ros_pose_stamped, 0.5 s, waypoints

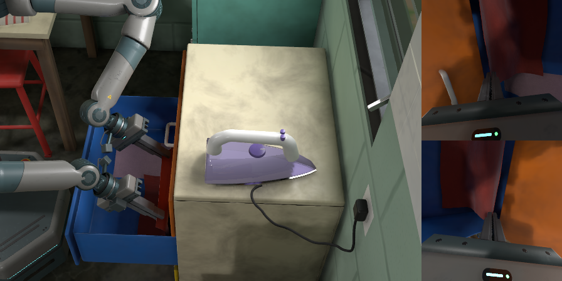R 762 257 806, 49 50 -71, 50 50 70, 2. L 612 407 806, 51 52 -69, -49 -49 -73, 2. Camera 1484 -237 2200, -46 44 -78, 68 73 1
right_pose: {position: {x: 0.7621, y: 0.2572, z: 0.8055}, orientation: {x: 0.352, y: 0.856, z: 0.352, w: 0.142}}
right_gripper: {position: 0.0020}
left_pose: {position: {x: 0.6122, y: 0.4069, z: 0.8064}, orientation: {x: -0.850, y: 0.350, z: -0.150, w: 0.365}}
left_gripper: {position: 0.0022}

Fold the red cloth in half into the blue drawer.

right_pose: {position: {x: 0.7767, y: 0.2686, z: 0.7624}, orientation: {x: 0.350, y: 0.846, z: 0.372, w: 0.155}}
right_gripper: {position: 0.0000}
left_pose: {position: {x: 0.6220, y: 0.4207, z: 0.7619}, orientation: {x: -0.839, y: 0.345, z: -0.160, w: 0.388}}
left_gripper: {position: 0.0015}
